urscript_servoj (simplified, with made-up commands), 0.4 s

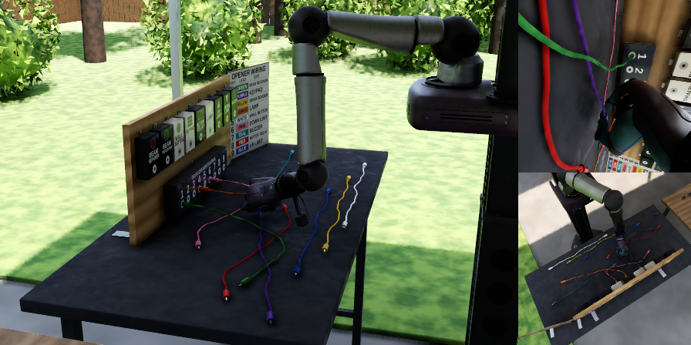R joints -18 85 14 96 47 -70 -73, 526 85 20, 29 -72 -63, 93 37 1, 2, tips 18 33 107, 19 56 109, 7 44 63, -10 41 57, -22 41 52. Torso joints 904. Base. Camera 82 1642 645, 26 -92 -31, -96 -27 0
servoj([-0.3085, 1.4765, 0.2370, 1.6805, 0.8222, -1.2271, -1.2773])
rq_move(250)
set_thumb([0.018, 0.033, 0.107])
set_index([0.019, 0.056, 0.109])
set_middle([0.007, 0.044, 0.063])
set_ring([-0.010, 0.041, 0.057])
set_little([-0.022, 0.041, 0.052])
set_torso([0.904])
set_base([0.000, 0.000, 0.0000])

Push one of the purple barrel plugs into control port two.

servoj([-0.2853, 1.3513, 0.1418, 1.8547, 0.4756, -1.2001, -1.1712])
rq_move(255)
set_thumb([0.018, 0.040, 0.103])
set_index([0.021, 0.046, 0.103])
set_middle([0.007, 0.045, 0.062])
set_ring([-0.010, 0.042, 0.056])
set_little([-0.021, 0.041, 0.051])
set_base([0.000, 0.000, 0.0002])
